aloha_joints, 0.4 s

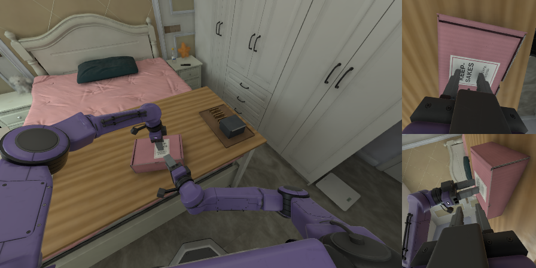R joints 35 26 99 116 161 -68 -169, 474 78 147, 88 44 -14, -16 -1 -99, 30. L joints 103 15 51 66 -39 -77 -29, 608 124 101, 0 0 -100, -100 0 0, 41. Torso joints 804. Base. Head -9 48. Camera 127 -12 688, 66 -10 -75, -15 -99 0
[1.806, 0.264, 0.885, 1.143, -0.685, -1.338, -0.509, 0.44, 0.618, 0.448, 1.736, 2.023, 2.813, -1.191, -2.954, 0.32, 0.804, 0.000, 0.000, 0.000, -0.153, 0.842]

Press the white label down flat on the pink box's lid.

[1.761, 0.242, 0.908, 1.069, -0.689, -1.358, -0.530, 0.44, 0.621, 0.447, 1.737, 2.017, 2.816, -1.186, -2.954, 0.32, 0.804, 0.000, 0.000, 0.000, -0.153, 0.842]
